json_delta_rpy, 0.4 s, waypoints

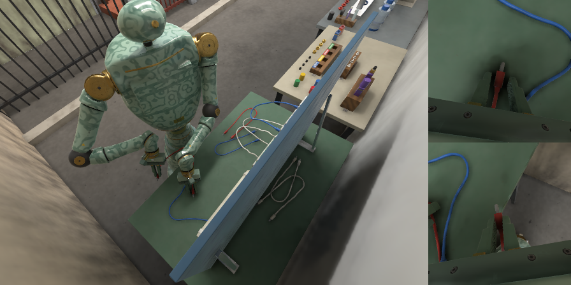R 294 -229 875, 44 -24 -86, -50 -87 -1, 12. L 450 -109 815, 46 -17 -87, -36 -93 0, 29. Base. Camera 818 -120 1859, -47 21 -86, 50 86 -6

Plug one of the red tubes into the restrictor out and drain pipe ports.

{"right": {"position": {"x": 0.8, "y": -0.4, "z": -0.2}, "rotation": {"roll": 0.0, "pitch": 0.1, "yaw": 0.0}, "grip": 0.00}, "left": {"position": {"x": -0.5, "y": 0.3, "z": -0.4}, "rotation": {"roll": 0.7, "pitch": 0.2, "yaw": 0.0}, "grip": 0.00}, "base": {"forward": 0.1, "left": 0.0, "turn_left": 0.0}}
